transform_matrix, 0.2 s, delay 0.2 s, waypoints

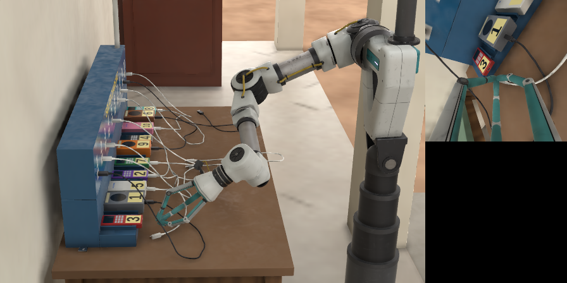R 675 138 54, 80 0 -60, -60 0 -80, 0, tips 0 -5 199, 5 3 199, -5 4 200. Base. Camera 664 1859 1052, -7 -91 -40, -100 8 0
matrix: -0.003 -0.602 0.798 0.675 -1.000 0.000 -0.004 0.138 0.002 -0.798 -0.602 0.054; gripper: 0.000; thumb: 0.000 -0.005 0.199; index: 0.005 0.003 0.199; middle: -0.005 0.004 0.200
base: 0.000 0.000 0.000

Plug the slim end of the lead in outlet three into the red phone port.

matrix: 0.027 -0.603 0.798 0.673 -1.000 -0.018 0.021 0.138 0.002 -0.798 -0.603 0.052; thumb: 0.000 0.000 0.198; index: 0.001 0.000 0.197; middle: 0.000 -0.001 0.197
